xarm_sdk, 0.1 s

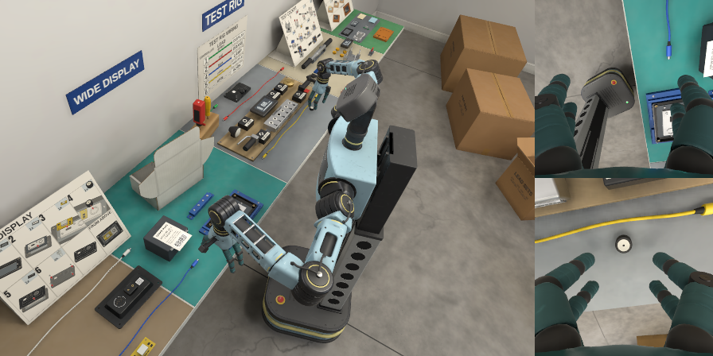R 179 -707 59, 0 0 -100, -45 -89 0, 62, tips 19 -39 131, 19 39 131, -19 39 131, -19 -39 131. L 383 379 201, 0 0 -100, 87 -50 0, 112, tips 19 66 131, 19 -66 131, -19 -66 131, -19 66 131. Base. Camera 225 1018 1299, 6 -67 -74, -97 -20 11
right.set_servo_cartesian([179.1, -707.1, 59.1, 179.8, -0.1, -26.7])
right.set_gripper_position(470)
right.move_thumb(18.6, -39.0, 131.3)
right.move_index(18.6, 38.9, 131.0)
right.move_middle(-18.6, 39.0, 130.9)
right.move_ring(-18.6, -38.9, 130.8)
left.set_servo_cartesian([383.0, 378.7, 201.4, 180.0, 0.0, 60.1])
left.set_gripper_position(850)
left.move_thumb(18.6, 66.1, 131.0)
left.move_index(18.6, -66.1, 131.1)
left.move_middle(-18.6, -66.1, 131.1)
left.move_ring(-18.6, 66.1, 131.0)
base.move(0.0, 0.0, 0.0)

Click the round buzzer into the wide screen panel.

right.set_servo_cartesian([178.6, -707.3, 56.4, 179.8, -0.1, -26.7])
right.set_gripper_position(340)
right.move_thumb(18.6, -27.0, 131.3)
right.move_index(18.6, 26.9, 131.0)
right.move_middle(-18.6, 27.0, 130.9)
right.move_ring(-18.6, -26.9, 130.8)
left.set_servo_cartesian([383.0, 378.6, 201.4, 180.0, 0.0, 60.1])
base.move(0.0, 0.1, 0.0)
